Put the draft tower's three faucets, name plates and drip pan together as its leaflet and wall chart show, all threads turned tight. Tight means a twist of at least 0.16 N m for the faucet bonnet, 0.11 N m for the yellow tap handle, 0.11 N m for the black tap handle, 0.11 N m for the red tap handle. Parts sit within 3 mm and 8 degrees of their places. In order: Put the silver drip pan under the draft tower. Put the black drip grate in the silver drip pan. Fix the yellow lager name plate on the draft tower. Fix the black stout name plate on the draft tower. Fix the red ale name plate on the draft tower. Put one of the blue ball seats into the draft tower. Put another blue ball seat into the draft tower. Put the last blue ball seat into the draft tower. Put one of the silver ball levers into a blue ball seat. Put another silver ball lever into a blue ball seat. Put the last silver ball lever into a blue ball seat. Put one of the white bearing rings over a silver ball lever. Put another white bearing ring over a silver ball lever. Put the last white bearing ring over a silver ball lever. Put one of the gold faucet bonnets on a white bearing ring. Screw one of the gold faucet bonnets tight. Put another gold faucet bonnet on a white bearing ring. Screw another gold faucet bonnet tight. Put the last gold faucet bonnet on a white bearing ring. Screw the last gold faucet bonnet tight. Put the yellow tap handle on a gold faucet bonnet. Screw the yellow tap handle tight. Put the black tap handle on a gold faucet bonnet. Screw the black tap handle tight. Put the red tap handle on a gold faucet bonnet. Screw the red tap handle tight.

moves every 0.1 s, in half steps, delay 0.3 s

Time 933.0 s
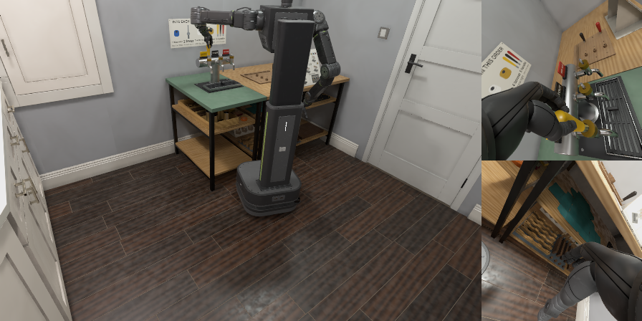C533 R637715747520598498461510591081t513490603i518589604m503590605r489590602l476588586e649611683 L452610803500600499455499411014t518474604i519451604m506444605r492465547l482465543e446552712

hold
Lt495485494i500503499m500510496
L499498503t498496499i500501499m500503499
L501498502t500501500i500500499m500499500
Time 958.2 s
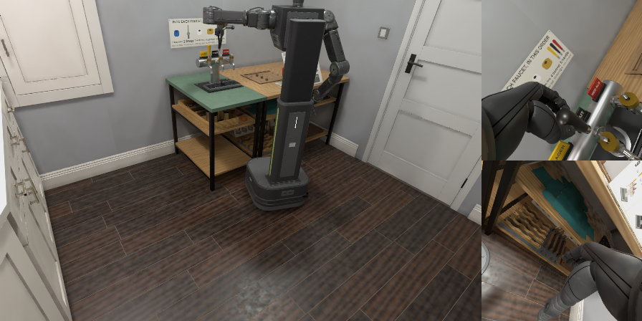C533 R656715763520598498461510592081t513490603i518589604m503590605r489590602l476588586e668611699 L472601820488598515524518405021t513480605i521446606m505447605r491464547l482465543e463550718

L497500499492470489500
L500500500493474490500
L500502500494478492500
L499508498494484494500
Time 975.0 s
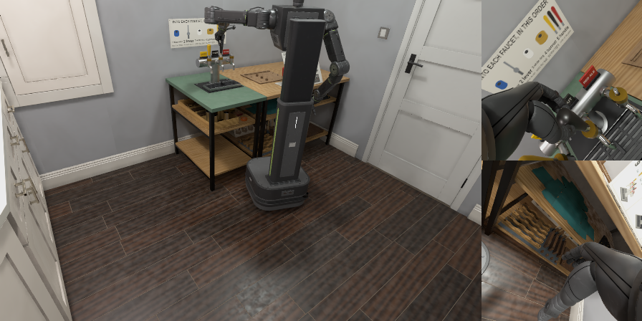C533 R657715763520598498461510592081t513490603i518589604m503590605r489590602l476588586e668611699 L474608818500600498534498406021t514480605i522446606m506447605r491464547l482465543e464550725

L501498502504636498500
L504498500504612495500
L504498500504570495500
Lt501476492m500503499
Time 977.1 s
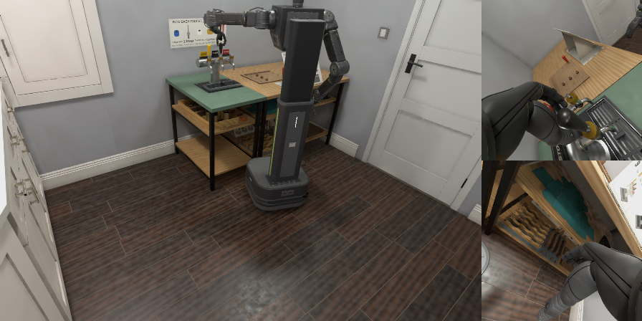C533 R656715763520598498461510592081t513490603i518589604m503590605r490590602l476588586e668611698 L474608818500600500421500439038t514487605i521436606m506436606r491465552l482466547e468555735

L499500498498406501500r500500501
L500498496501378502500r500500501e477470431
L503496496503370501500l501500501
L506496499504372500500r500501501
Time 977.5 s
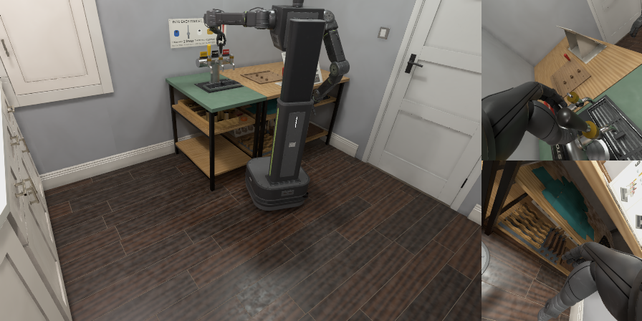C533 R656715763520598498461510592081t513490603i518589604m503590605r489590602l476588586e668611698 L473608819499600499431499428037t513486605i520436606m505436606r491466554l481466549e466554730

L507496501506372499500
L506496503506368499500l500501500
L502496504505364502500
L501494502505392502500l500501500e511498551
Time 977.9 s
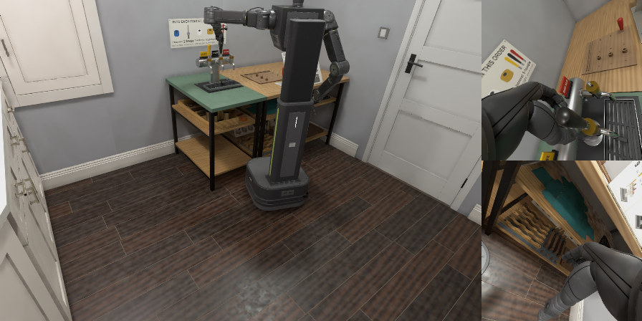C533 R656715763520598498461510592081t513490603i518589604m503590605r490590602l476588586e668611699 L473608818499600497489497401037t513486605i520436606m505436606r491466555l482466550e464550723

L501494502505434504500
hold
hold
hold
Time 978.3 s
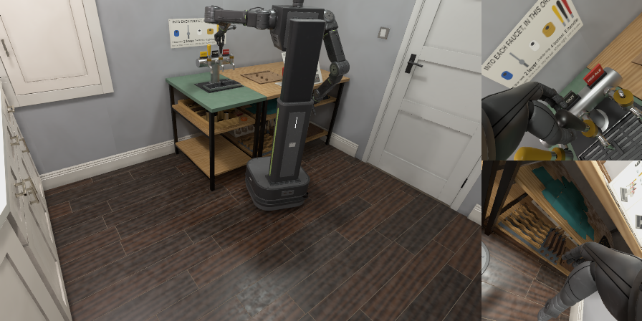C533 R656715763520598498461510592081t513490603i518589604m503590605r489590602l476588586e668611699 L473608818501600500559499419037t513486605i520436606m505436606r491466555l482467550e465550728

hold
L503498494t500495500i500506500m500504500
L506498490t500494500i500507500m500506500
Lt500494500i500507500
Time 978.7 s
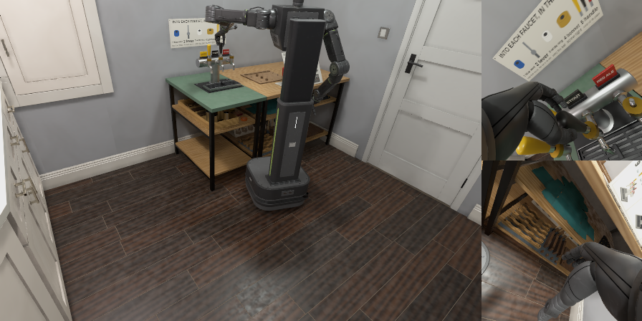C533 R656715763520598498461510592081t513490603i518589604m503590605r489590602l476588586e668611699 L473608818500600501568501427037t513486605i520436606m505436606r491467555l482467550e466549730

Lt500494500i500507500m500506500
Lt499494500i500507500m500506500
L502500499499508498500t499499499i500502499m500503499
L502500499499546498500t500490497i499506498m500504498r500500499
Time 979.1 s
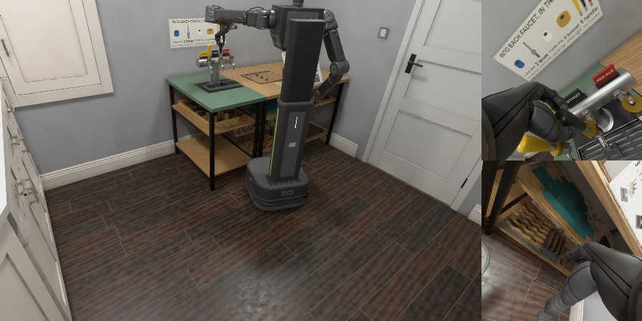C533 R656715763520598498461510592081t513490603i518589604m503590605r489590602l476588586e668611699 L474608818499600501568501427026t513481605i520442606m505441606r491467555l482467550e466549729

L502500499497590499500t501481494i498510497m500507497r500500498l501500498
L501500497500620500500t502475491i498513496m500510496r500500497
L499498498500630500500t502476492
L496498502503628501500r500500498l501500498
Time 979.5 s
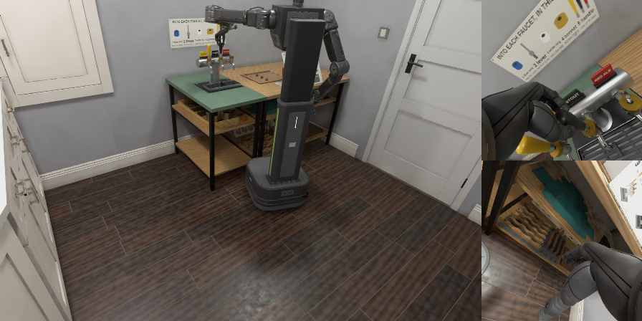C533 R657715763520598498461510592081t513490603i518589604m503590605r489590602l476588586e668611699 L474608818500600500563500422023t513480605i520445606m505443605r491467555l482467550e465549728

L496498505504626500500r500500498
L498498505504628498500r500500498l500500498e511518542
L500498504503634496500
L504496503504616495500r500500498l500500498
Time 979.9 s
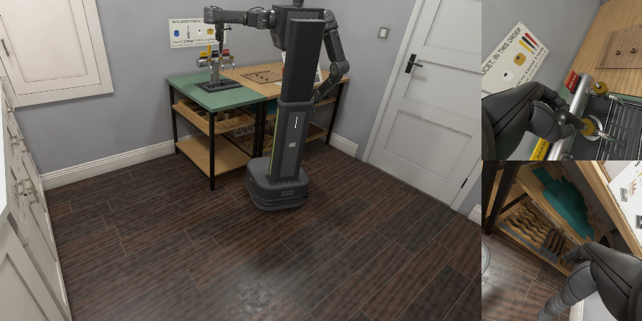C533 R657715763520598498461510592081t513490603i518589604m503590605r489590602l476588586e668611699 L474608817499600498488498401021t513478604i521446606m505444605r492467552l483467547e464550723

L506496503504574495500
hold
Lr500499498l500499499
hold
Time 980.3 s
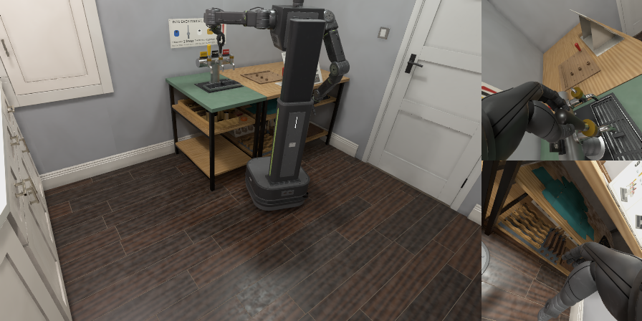C533 R656715763520598498461510592081t513490603i518589604m503590605r489590602l476588586e668611699 L473608818499600499431499428021t513478604i521446606m505444605r492467550l482467545e467553732

hold
hold
Lt501483495i498509497m500508497r500499500l500499499
Lt500494499i499503499m500503499l500499500
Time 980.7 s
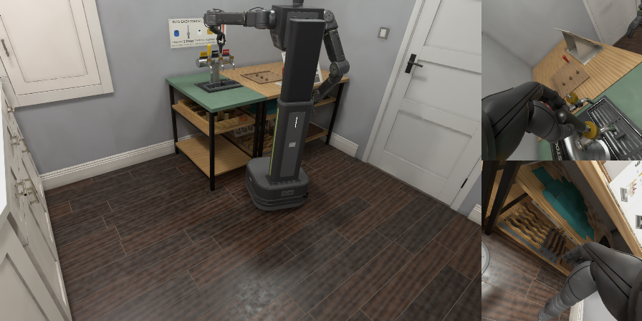C533 R656715763520598498461510592081t513490603i518589604m503590605r489590602l476588586e668611699 L474608818500600500421500439021t513478604i521446606m505443605r492466548l482466544e468554735

Lt500501500i500499500m500499500r500501500l500501500
Lt500501500i500499500m500499500r500501500l500501501
Lt500501500i500498500m500498500
Lt500502500i500498500m500498500
Lt500505500i500493500m500495500r500500501
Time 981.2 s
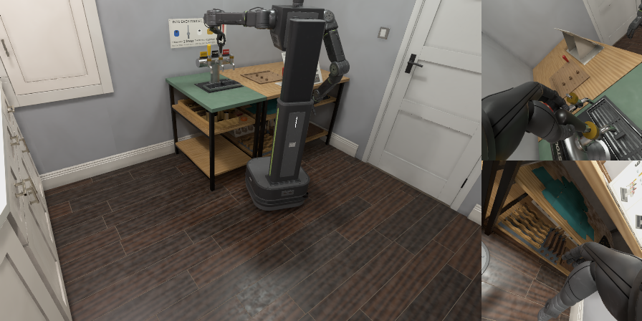C533 R656715763520598498461510592081t513490603i518589604m503590605r489590602l476588586e668611699 L474608819500600500421500439024t513480605i521444606m505442606r492466548l482466544e468554735

Lt500506500i500492500m500494500r500500502l501500501
Lt500504500i499494500m500497500r500500504l501501504
hold
Lr500501503l500500503
Lr500500502l500500502
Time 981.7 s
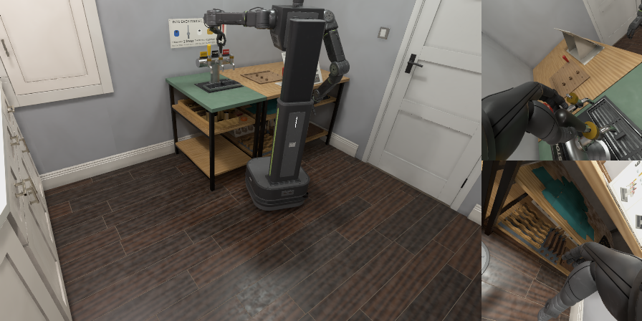C533 R656715763520598498461510592081t513490603i518589604m503590605r489590602l476588586e668611699 L474608819500600500421500439034t513484605i521438606m505437606r492466549l482467544e468554735

L501498497500494500500r500500502
L501500497500454500500l500500501e486486469
L499500498499410503500r500500501l500500501
L500498496499382503500t499500500r500500501
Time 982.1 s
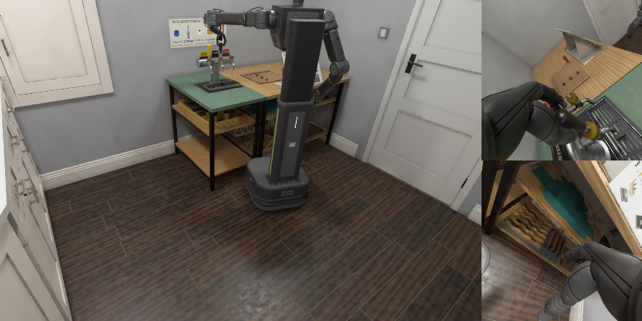C533 R656715763520598498461510592081t513490603i518589604m503590605r489590602l476588586e668611699 L474608819500600500421500439037t513486605i520435606m505436606r492467553l482467549e468554735

L504496495502376499500
L505496497504376498500r500499501
L507496501504378500500
L505496502504374500500
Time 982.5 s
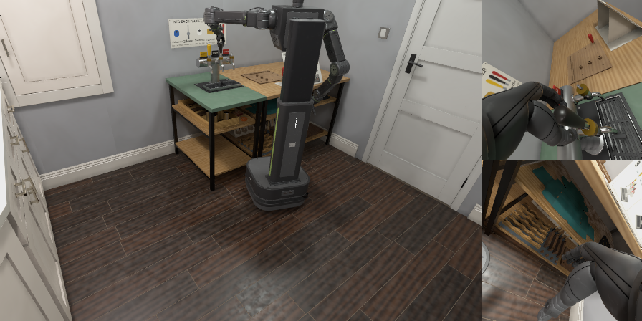C533 R656715763520598498461510592081t513490603i518589604m503590605r489590602l476588586e668611698 L473609818498600498460497408038t513486605i520435606m505436606r492467555l482467550e465551727

L504494503505368502500e510492540
L502494504506382503500
L499494503505422504500
L500496500
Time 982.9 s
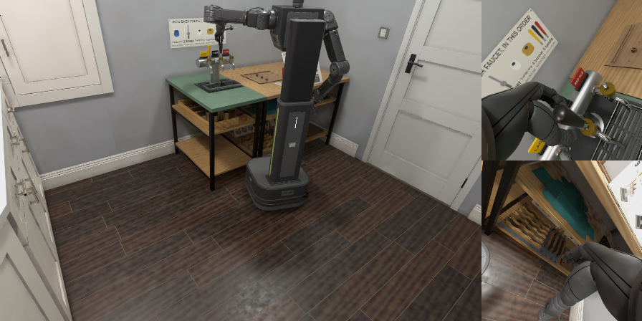C533 R656715763520598498461510592081t513490603i518589604m503590605r489590602l476588586e668611698 L474609818501600498540498408038t512486605i520435606m505436606r492466556l482467550e465548725

hold
hold
hold
L503498501t500497500i500504500m500503500
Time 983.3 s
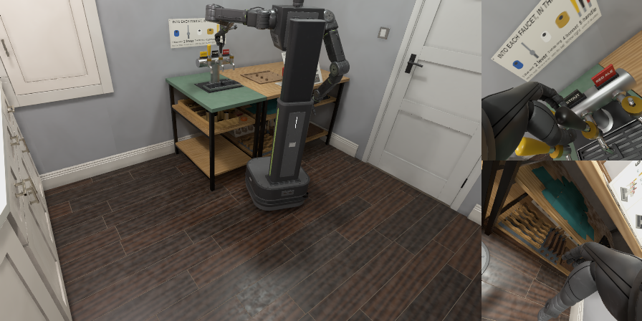C533 R657715763520598498461510592081t513490603i518589604m503590605r489590602l476588586e668611699 L473608819500600501568500426038t512486605i520435606m505436606r492466556l482467550e466548730

L503498505t500495500i500507500m500506500
Lt500495500
Lt500495500i500507500m500506500
Lt500495500i500507500m500506500
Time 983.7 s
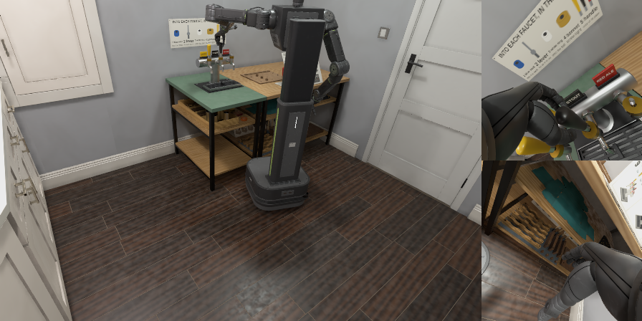C533 R656715763520598498461510592081t513490603i518589604m503590605r489590602l476588586e668611699 L473608819500600500568501427034t512485605i520437606m505438606r492466556l482467550e466548730

L503498496500508500500t501500500i500508500m500506500
L503500496500546500500t501494499i499504499m500502499
L503500496499590498500t501484496i499506497m500505497r500500498l500499498
L502500495499618498500t501475492i498509496m500507496l501500498
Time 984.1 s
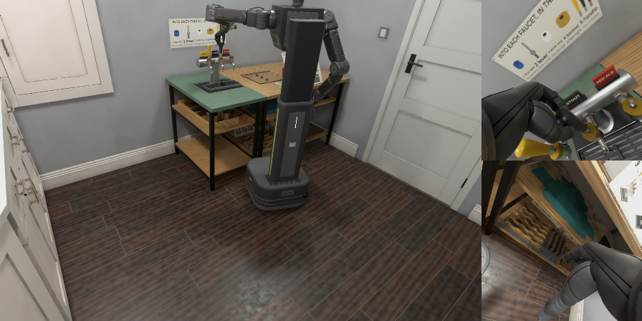C533 R656715763520598498461510592081t513490603i518589604m503590605r489590602l476588586e668611699 L473608819500600500568500427024t512481605i520445606m505444606r492466556l482467550e466548731

Re502500499 L501500493500626500500t501475492i498511496m500509496r500500497l501500498e491498466
L499498494503624501500i498513496m500510496l501500498
L498498496504624500500r500500498
L499498498504626498500r500500498l500500498
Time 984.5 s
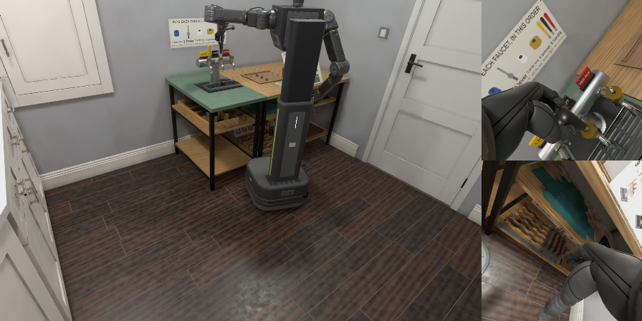C533 R657715763520598498461510592081t513490603i518589604m503590605r489590602l476588586e668611699 L474609819500600498525498403022t513479604i520445606m505445605r492466554l482467548e465548726

L501498502504632498500r500500498l500500498
L505496502503618496500
L505496502504580495500r499500498l500500498
hold
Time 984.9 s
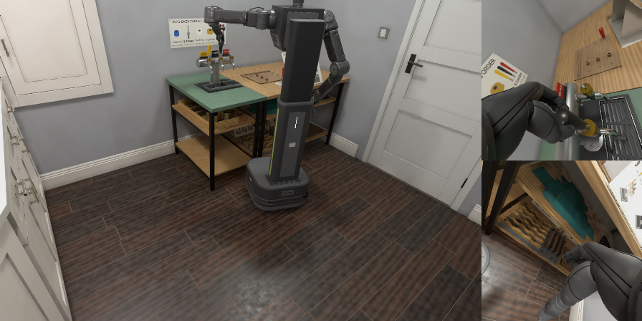C533 R657715763520598498461510592081t513490603i518589604m503590605r490590602l476588586e669611699 L473608818498600499446498416022t513479604i520445606m506445605r492466551l482467546e465551728

Lr500499498l500499499
L504498495
hold
Lt500481494i499510497m499508497r500499499
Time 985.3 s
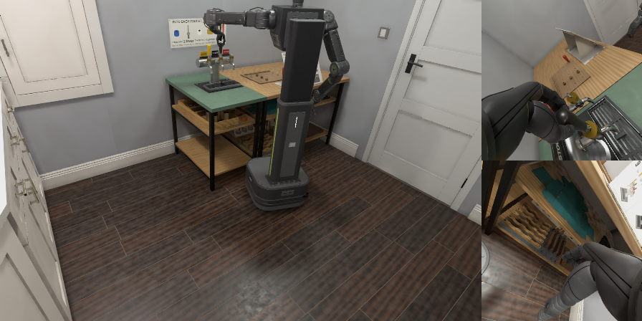C533 R656715763520598498461510592081t513490603i518589604m503590605r489590602l476588586e669611699 L473608819500600501421501439021t513479604i520445606m506445605r491466549l482467544e468554735

Lt500493498i499504499m500503499r499500500
Lt500501500i500499500m500499500r500501500
hold
Lt500501500i500498500m500498500
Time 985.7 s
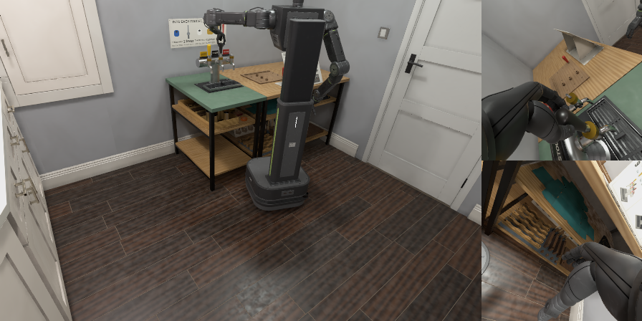C533 R656715763520598498461510592081t513490603i518589604m503590605r489590602l476588586e669611699 L474608818500600501420501439022t513479604i521445606m505445605r492465548l482466544e468554735

Lt500502500i500498500m500498500
Lt500504500i500494500m500495500r500500501l500500501
Lt500506500i500493500m500493500r500500502l500502502
Lt500503500m500495500r500500504l500501504
hold
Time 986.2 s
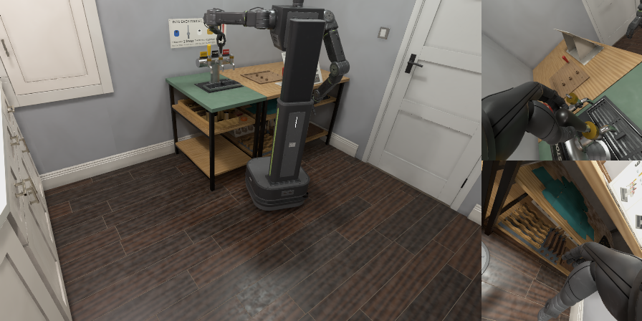C533 R656715763520598498461510592081t513490603i518589604m503590605r489590602l476588586e669611699 L474608818500600501420501439029t513483605i520441606m505441605r492466548l482466544e468554735

L502498499500494500500l500500502
L502498499498458501500t500499500r500500502l500500501e488484470
L499498498498414501500l500500501
L500498496498384501500r500500502l500500501
